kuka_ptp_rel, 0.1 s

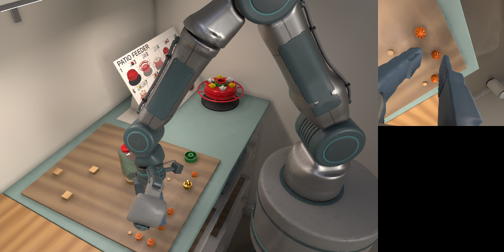R joints -35 27 122 24 37 -31, 353 300 48, -18 17 -97, -69 68 25, 34. Torso joints 180. Base. Camera 64 645 694, 39 -69 -61, -88 -48 -1

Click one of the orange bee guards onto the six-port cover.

PTP_REL {A1 -0.11, A2 0.39, A3 0.16, A4 0.28, A5 -0.48, A6 -0.24}
